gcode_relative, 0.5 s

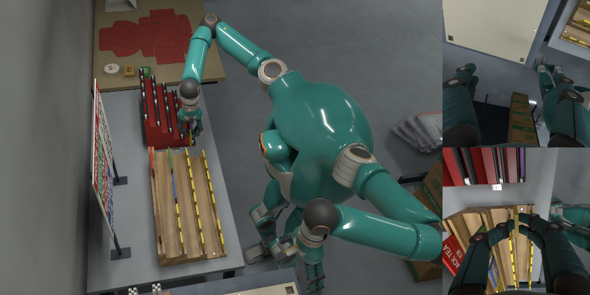R 336 -313 930, 0 -1 -100, -97 25 -1, 1, tips 0 -9 145, 12 9 146, -12 9 146. L 332 407 1156, 1 0 -100, 0 -100 0, 126, tips 0 75 145, 12 -74 147, -12 -74 147. Base. Camera 717 689 2083, -30 -58 -76, -90 42 4

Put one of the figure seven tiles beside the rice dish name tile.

T1 G91 G1 X-35.4 Y-115.2 Z-3.6 A-0.3 B0.5 C0.0 S0.0
